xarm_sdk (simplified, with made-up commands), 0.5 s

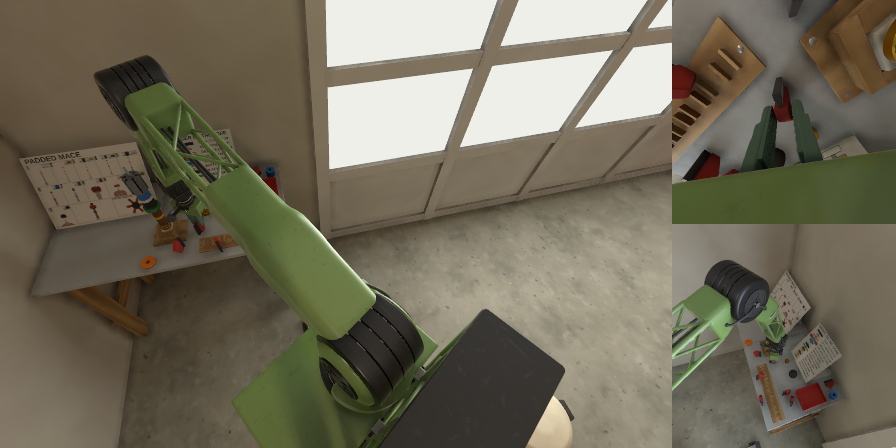R 935 7 44, -1 0 -100, 85 53 -1, 21. Base. Camera -7 143 1066, 43 -42 -80, -70 -71 0
arm.set_servo_cartesian([934.7, 7.4, 43.6, -179.6, -0.3, 121.8])
arm.set_gripper_position(173)
base.move(0.0, 0.0, 0.0)

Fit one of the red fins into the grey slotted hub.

arm.set_servo_cartesian([934.5, 7.4, 39.6, -179.9, 0.3, 121.8])
arm.set_gripper_position(67)
base.move(-0.1, 0.0, 0.0)
